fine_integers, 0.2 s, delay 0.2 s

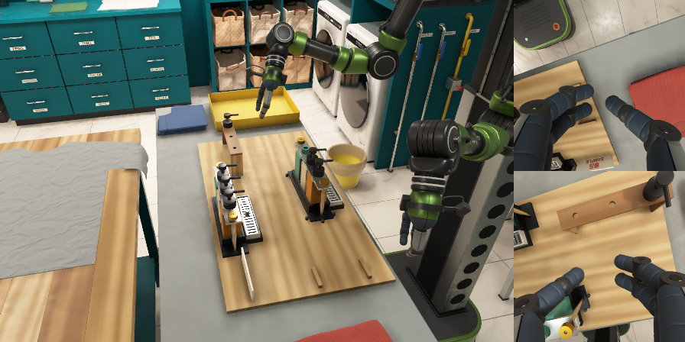R 594 -218 216, 28 1 -96, -18 -98 -6, 33, tips 0 -26 145, 12 25 146, -12 25 147. L 420 422 200, -1 -4 -100, 41 91 -4, 13, tips 0 15 146, 12 -15 147, -12 -15 146. Base. Camera 856 943 835, -16 -79 -59, -98 21 -1
59355,-21838,21576,-30622,2891,-4295,3329,0,-2567,14507,1152,2488,14648,-1151,2456,14662,41983,42210,20013,-6636,-30690,700,1319,0,1547,14557,1151,-1479,14696,-1152,-1486,14642,0,0,0

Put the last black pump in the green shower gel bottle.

66992,-30782,21745,-31160,3810,-1036,3399,0,-2595,14513,1152,2526,14657,-1151,2538,14676,42013,42174,20014,-6635,-30685,701,1315,0,1572,14565,1151,-1454,14730,-1151,-1472,14711,2,-1,0
